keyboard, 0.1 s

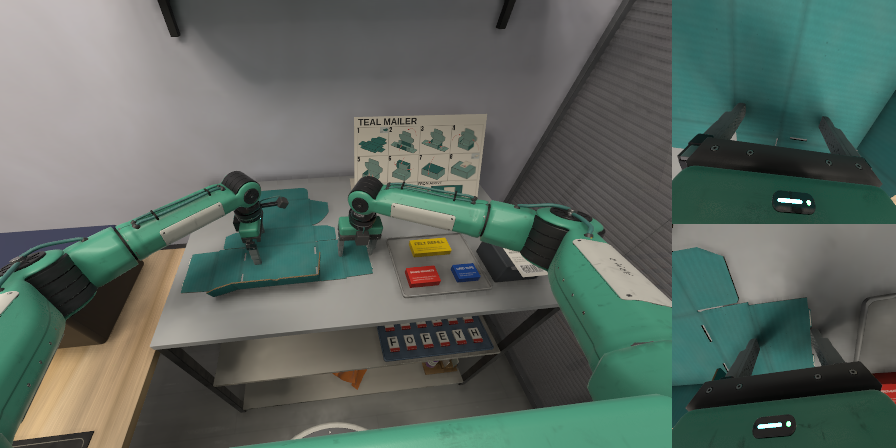R 56 611 485, -7 100 0, 99 7 11, 77. L -229 612 510, 0 100 0, 12 0 -99, 110. Base. Head -6 46. Camera 627, 0 72 70, 100 0 0

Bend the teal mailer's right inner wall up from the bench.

R> a1 r8 x2
